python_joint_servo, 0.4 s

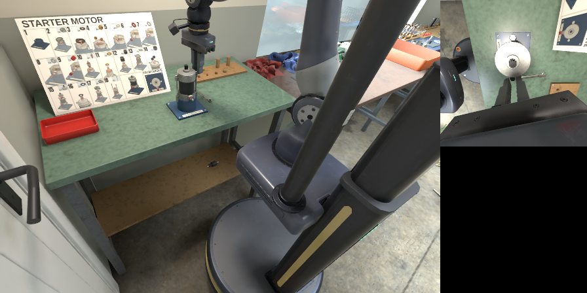R joints -23 24 87 0 68 -85, 449 169 1004, -1 0 -100, 95 31 0, 14. Torso joints 481. Base. Camera -227 519 1353, 59 -43 -69, -51 -85 9
arm.servo_j([-0.405, 0.425, 1.526, 0.006, 1.193, -1.486])
arm.gripper.move(0.014)
torso.move(0.481)
base.move(0.000, 0.000, 0.000)

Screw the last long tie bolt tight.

arm.servo_j([-0.408, 0.416, 1.537, 0.004, 1.186, -1.158])
arm.gripper.move(0.006)
